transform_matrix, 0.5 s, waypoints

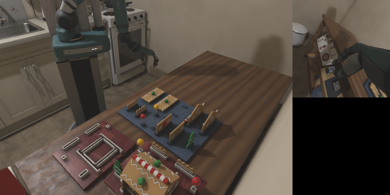R 203 422 909, 5 16 -99, 36 92 16, 39, tips 15 20 124, 24 72 125, 6 74 125. Base. Camera 1179 22 1456, -74 29 -61, 36 93 0
matrix: -0.930 0.365 0.047 0.203 0.368 0.916 0.158 0.422 0.015 0.164 -0.986 0.909; gripper: 0.039; thumb: 0.015 0.020 0.124; index: 0.024 0.072 0.125; middle: 0.006 0.074 0.125
base: 0.000 0.000 0.000

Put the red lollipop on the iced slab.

matrix: -0.815 0.580 -0.001 0.315 0.580 0.815 0.011 0.391 0.007 0.008 -1.000 0.989; gripper: 0.036; thumb: 0.015 0.022 0.124; index: 0.023 0.072 0.125; middle: 0.006 0.072 0.125
